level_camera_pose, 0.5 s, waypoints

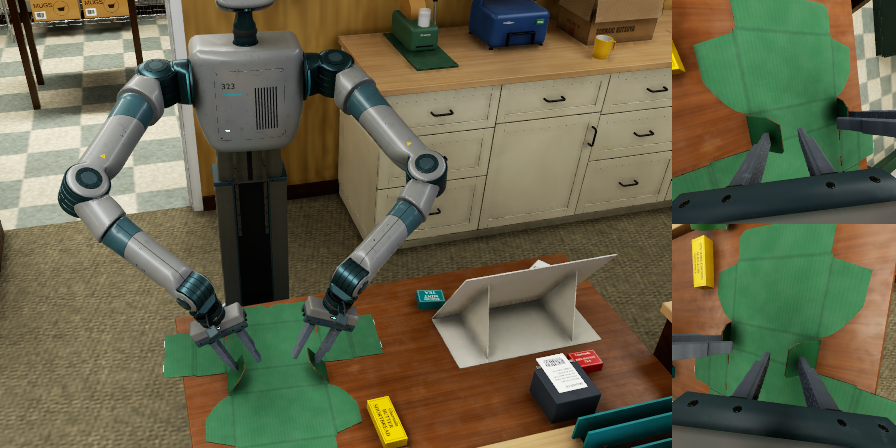R -197 1271 1213, 39 92 7, -90 40 -16, 51. L -45 1273 1239, -39 92 -6, -90 -40 -16, 51. Base. Camera 1339, 1 58 82, 100 -2 0
R451818553539592507410540484051 L489818560461592494410460484051 B500500500

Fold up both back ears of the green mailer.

R455827554536593506408537484051 L485827559463593494408463484051
